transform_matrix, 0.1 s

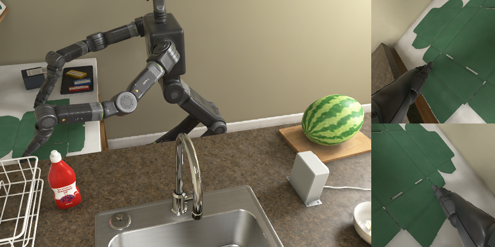R 590 60 866, -27 -8 -96, 92 26 -28, 30, tips 58 103 75, 27 144 97, 4 153 102, -17 145 98, -40 121 88. L 582 510 867, -27 5 -96, -94 22 27, 28, tips 56 -104 74, 26 -141 100, 4 -153 102, -18 -145 97, -40 -121 88. Base. Camera 277 1567 1740, -20 -78 -59, -97 24 2
right matrix: -0.268 0.925 -0.271 0.590 0.963 0.256 -0.078 0.060 -0.003 -0.282 -0.959 0.866; gripper: 0.030; thumb: 0.058 0.103 0.075; index: 0.027 0.144 0.097; middle: 0.004 0.153 0.102; ring: -0.017 0.145 0.098; little: -0.040 0.121 0.088
left matrix: -0.227 -0.936 -0.267 0.582 -0.974 0.221 0.054 0.510 0.009 0.273 -0.962 0.867; gripper: 0.028; thumb: 0.056 -0.104 0.074; index: 0.026 -0.141 0.100; middle: 0.004 -0.153 0.102; ring: -0.018 -0.145 0.097; little: -0.040 -0.121 0.088
base: 0.000 0.000 0.000

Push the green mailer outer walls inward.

right matrix: -0.266 0.926 -0.268 0.588 0.964 0.254 -0.076 0.059 -0.003 -0.279 -0.960 0.854; thumb: 0.056 0.104 0.075; little: -0.040 0.123 0.085
left matrix: -0.227 -0.938 -0.263 0.579 -0.974 0.221 0.056 0.510 0.005 0.269 -0.963 0.854; gripper: 0.029; index: 0.027 -0.144 0.096; ring: -0.018 -0.145 0.098; little: -0.040 -0.123 0.085
